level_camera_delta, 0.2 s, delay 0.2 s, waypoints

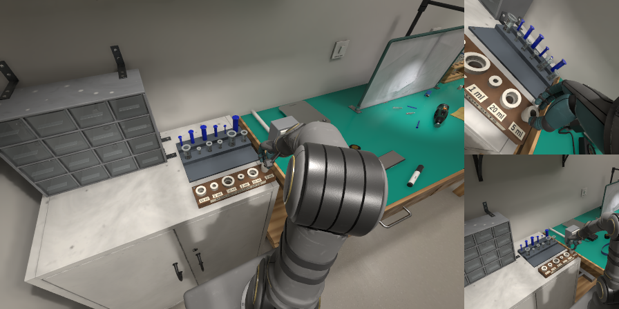R 115 544 488, 1 100 0, -41 1 91, 24, tips 13 21 105, 20 57 106, 6 57 106. Base. Head -24 46. Camera 603, 0 72 69, 100 0 0

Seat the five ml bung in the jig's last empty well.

R501494498500501501488t500506500i500494500m500494500 B501500500 E503497
